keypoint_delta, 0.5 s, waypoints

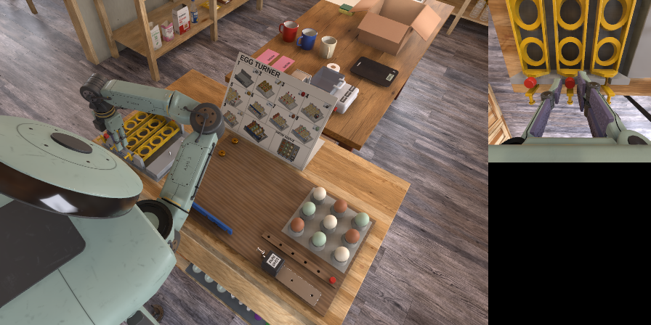R -420 901 759, 0 100 0, 82 0 -57, 27. Base. Camera 985, 3 80 60, 100 -4 0

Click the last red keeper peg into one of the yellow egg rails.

R523468485 B500500500
